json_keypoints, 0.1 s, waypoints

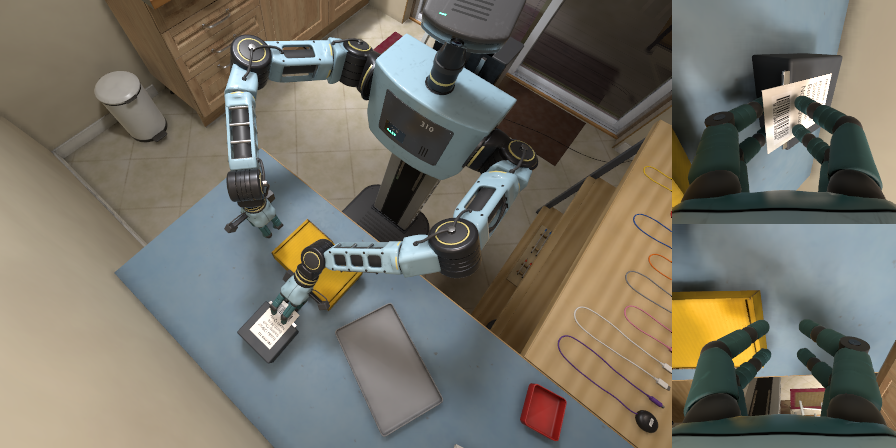R 524 -161 149, 0 0 -100, -4 -100 0, 30, tips 19 -23 131, 19 23 131, -19 23 131, -19 -23 131. L 656 35 79, 67 1 -74, 74 1 67, 20, tips 19 18 131, 19 -18 131, -19 -18 131, -19 18 131. Base. Camera 658 185 963, -30 -23 -93, -66 75 3
{"right": {"points": [524.4, -161.1, 269.5, 525.0, -136.5, 149.5, 523.0, -186.2, 149.5], "thumb": [18.5, -22.6, 130.7], "index": [18.6, 23.3, 131.2], "middle": [-18.6, 23.2, 131.1], "ring": [-18.6, -23.3, 131.0]}, "left": {"points": [576.2, 33.5, 167.8, 671.2, 35.1, 91.9, 641.5, 34.6, 65.2], "thumb": [18.6, 18.5, 130.9], "index": [18.6, -17.7, 131.2], "middle": [-18.6, -17.7, 131.2], "ring": [-18.6, 17.6, 131.1]}, "base": [0.0, 0.0, 0.000]}

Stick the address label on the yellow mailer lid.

{"right": {"points": [525.2, -161.1, 269.4, 525.0, -136.2, 149.4, 523.0, -186.3, 149.5], "thumb": [18.5, -22.8, 130.8], "index": [18.6, 23.5, 131.0], "middle": [-18.6, 23.1, 130.8], "ring": [-18.6, -23.6, 131.1]}, "left": {"points": [571.5, 33.6, 184.3, 660.0, 34.3, 102.4, 643.3, 34.2, 87.5], "thumb": [18.6, 9.9, 130.9], "index": [18.6, -7.3, 131.2], "middle": [-18.6, -7.3, 131.2], "ring": [-18.6, 7.3, 131.1]}, "base": [0.5, 0.7, 0.000]}
